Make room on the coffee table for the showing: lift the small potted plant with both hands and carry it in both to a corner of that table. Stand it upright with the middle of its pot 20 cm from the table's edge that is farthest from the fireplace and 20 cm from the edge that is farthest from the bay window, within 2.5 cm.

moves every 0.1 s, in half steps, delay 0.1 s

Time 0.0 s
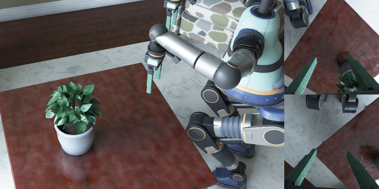C543 R543742619500600500461501408080e587696672 L521746524501600500461500408080e573688474

hold
R500506500 L500506500
R500520500e500518500 L500520500e500518500
R500536500e500536500 L500536500e500536500
R500544500e500544500 L500544500e500544500
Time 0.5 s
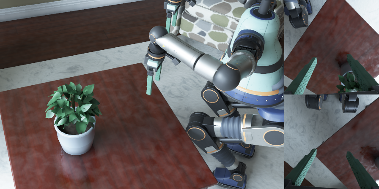C543 R543747619501600501461501408080e587700673 L521751524501600500461500408080e572692474

R500538500e500540500 L500538500e500540500
R500528500e502532499 L500528500e501532502
hold
hold
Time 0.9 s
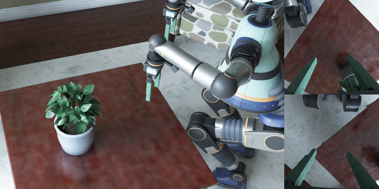C543 R543753619501600500461501408080e587706673 L521757524501600500461500408080e573698474

hold
hold
hold
R500508484477516488500 L481516490500506506482
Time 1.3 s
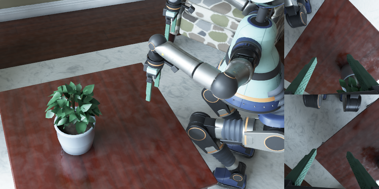C543 R543752619500600500461501408080e587706672 L521756524501600500461500408080e573699474

R497516466455532475500 L456534480500512513500
R491524452448542470500 L437550469500514518500
R485526442450542472500 L428558462501514523500
R474530433451544473500 L417568455499516527500
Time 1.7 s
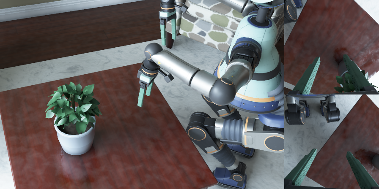C543 R542756611513594469439483423080e586715675 L511764518491600500454496412062e572704473

R466536426451548473500 L407574450498516531500
R458540423455550475500 L405576444497518534500
R449544422459552477500 L403580441494518536500e502574487
R444548422463556479500 L403582441491520539500e502560493
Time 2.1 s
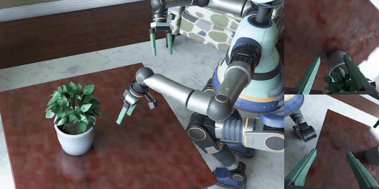C543 R534765594512574434412477458080e585730674 L492781507469595502445484418062e571718469

R438554424465560480500 L401580440488520544500e505562496
R436558431469560482500 L405574444486520546500e501574502
R435562440472562482500 L407568450485522547500
R436566450473564481500 L408562457480524551500
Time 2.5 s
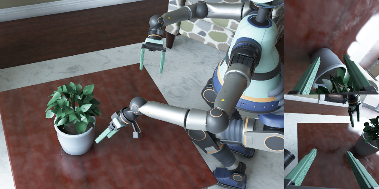C543 R520776578488555417401487506080e585745671 L471798495441581502442459430062e572733468

R438568461476562484500 L418558462478522551500
R441566477477560485500 L427546473475520550500
R444566487478556487500 L432540482473520549500
R452564499484546493500 L439530494471518546500
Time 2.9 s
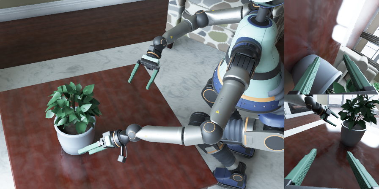C543 R507791571456543421414505550080e587755666 L454810488416555503452429449062e572754473

R460560508486536499500e491502477 L444526503470516544500
R465558514490530506500e485486476 L451522510468516540500
R469550519492524512500e482482470 L456518519467512536500
R471538522494522521500e494502471 L460510527471508527500
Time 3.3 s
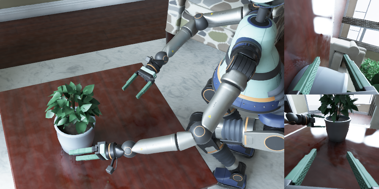C543 R499804573437535431430511570080e585756660 L443816489404528506472408474062e567771487

R476534521495520525500e505530472 L463512534472506519500
R482526516497516524500e512540474 L467502529478502514500
R489518509497512521500e513536476 L475502524487500509500
R495510504498508513500 L485498513493498504500
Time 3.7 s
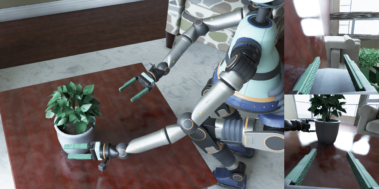C543 R495811576424521439438502578080e585760654 L435817496401515506485401493062e557776504

hold
L500500500500500500500
R500500500500500500500
hold
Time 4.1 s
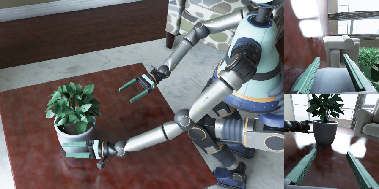C543 R494812577421518441440500580080e586763652 L434817497401514505486401495062e555775507

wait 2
L499500511500502500500
L501500526500504500500
L506502532
L513500528
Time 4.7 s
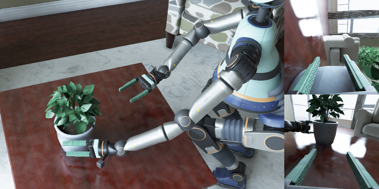C543 R494812577421517441440500580080e586763652 L434817500401514507486401495062e555775507

L520500533
L525500539
L528500539
L527500538
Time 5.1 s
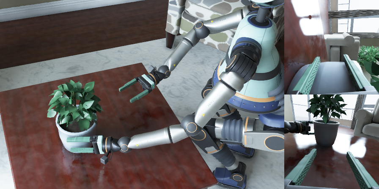C543 R494812577421517441440500580080e586763652 L439817505401514506486401493062e566784506

L522500532
L518500524
hold
hold
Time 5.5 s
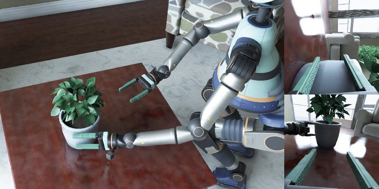C543 R494812577421517441440500580080e586763652 L444817510401514506485401494062e571787507

hold
L491498505498508501500
L483498499498512501500
L476498494500514500500
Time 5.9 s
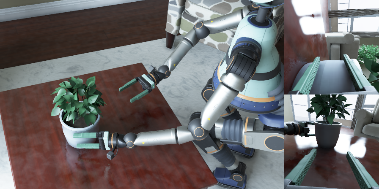C543 R494812577421517441440500580080e586763652 L443817510401514509486401495062e568784505

L471500493500514500500
L472500501500514500500
L476498512499514498500
L497498521
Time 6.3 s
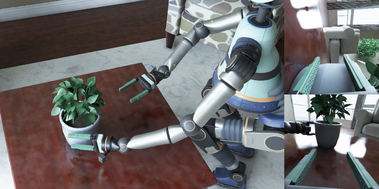C543 R494812577421517441440500580080e586763652 L437817510403513518486401496062e559777504

L518500530
L534504537500502500500
R500500500 L542504546
L545504546
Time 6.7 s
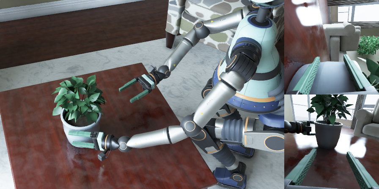C543 R494812577421517441440500580080e586763652 L440817514403514521485401495062e562779502

L544502542
L537502534
L528500526
L516500518
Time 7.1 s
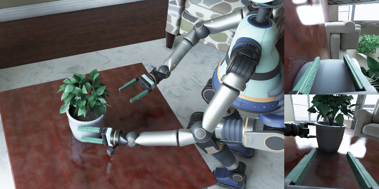C543 R494812576421517441440500580080e586763652 L449817521403514521484401495062e574786501

hold
hold
L493498504498506501500
L484498500498510501500
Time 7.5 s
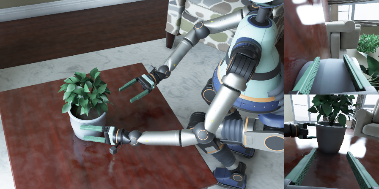C543 R494812576421517441440500580080e586763652 L450817522403514522485401496062e574786501

L473498496498514501500
L469500495497516500500
L464498501497516500500
L468500512500516500500
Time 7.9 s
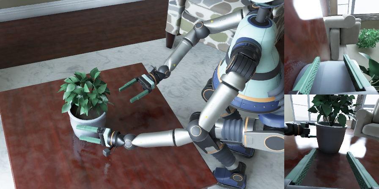C543 R494812577421517441440500580080e586763652 L445817522406514531485401498062e566780499

L473500518500516500500
L483500520499512498500
L503500521
L524502522500502500500
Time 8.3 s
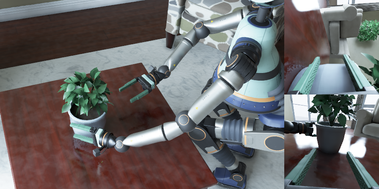C543 R494812576421517441440500580080e586763652 L439817526410514541485401500062e556774504

L539502527e543514461
R500500500 L547502534e548518461
L551502532e552522469
L549502529e551524477
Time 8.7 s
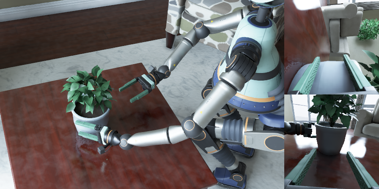C543 R494812576421517441440500580080e586763652 L447817530410514541484401499062e565777496

L541500526e541518486
L531500521e530514492
L517498514
hold
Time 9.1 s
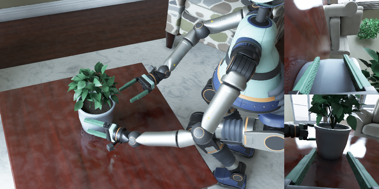C543 R494812576421517441440500580080e586763652 L454817533410514541484401499062e571780494

hold
hold
L491500505500508500500
L477500504500514500500
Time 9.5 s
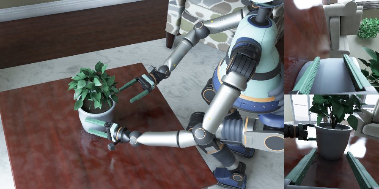C543 R494812576421517441440500580080e586763652 L454817533410514541484401499062e572780494

L464498504498518501500
L458500509498518501500
L464498520497518500500
L476500531499516498500
